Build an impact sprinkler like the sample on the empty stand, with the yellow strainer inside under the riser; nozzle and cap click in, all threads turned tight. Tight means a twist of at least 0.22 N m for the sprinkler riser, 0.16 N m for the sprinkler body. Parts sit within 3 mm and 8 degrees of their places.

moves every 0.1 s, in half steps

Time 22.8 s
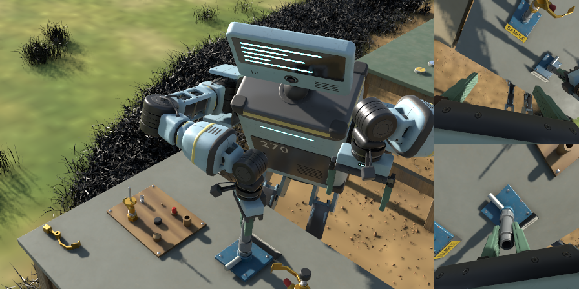C535 R527746494500600500482500598024e466683541 L586691464500600500409501542110e654663487

R500500500500608500500
R500500500500610500500
R500500500500612500500e505480504
R500500500498612499500
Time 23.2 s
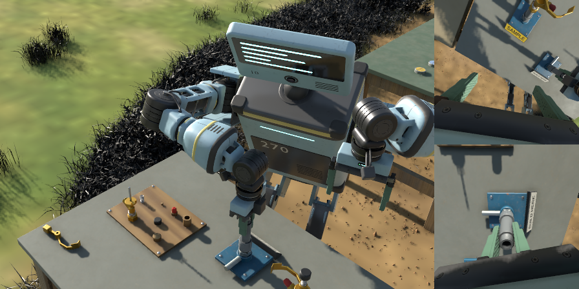C535 R527746494500600500561500579024e467680541 L586691464500600500409501542110e654663487

R501500498498610499500e509476503
R501500498498610499500
R501500498498610499500
R501500498498610499500e511472506
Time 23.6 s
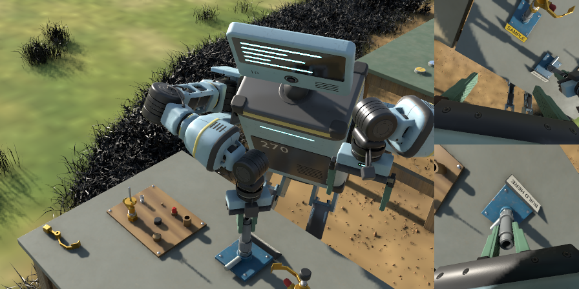C535 R527746494500600501600500508024e469675542 L586691464500600500409501542110e654663487

R501500498498610499500
R501500498498610499500
R501500498498612499500
R501500498498612499500e516468508
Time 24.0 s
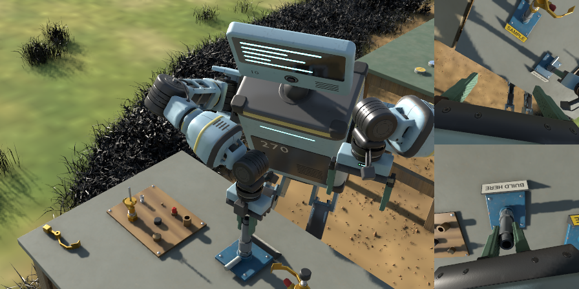C535 R527746494500600501573501432024e471670543 L586691464500600500409501542110e654663487

R501500498498610499500
R500500500498610499500
R500500500498610499500
R500500500498586499500
